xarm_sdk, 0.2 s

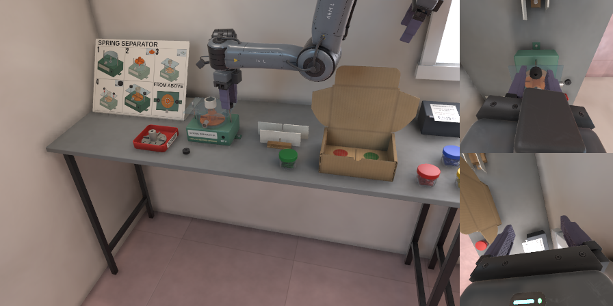R 304 -56 335, 28 20 -94, 89 -43 17, 94. L 338 497 138, 0 0 -100, -83 56 0, 40. Base. Camera -763 559 697, 82 -4 -57, -9 -99 -7
right.set_servo_cartesian([303.6, -56.4, 335.3, 169.5, -17.0, 67.2])
right.set_gripper_position(850)
left.set_servo_cartesian([338.4, 496.8, 137.8, -180.0, 0.1, -124.0])
left.set_gripper_position(364)
base.move(0.0, 0.0, 0.0)

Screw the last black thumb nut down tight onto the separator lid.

right.set_servo_cartesian([303.9, -56.6, 335.4, 169.5, -17.0, 67.2])
left.set_servo_cartesian([336.2, 502.8, 161.6, -179.9, 0.1, -109.9])
base.move(0.0, 0.1, 0.0)
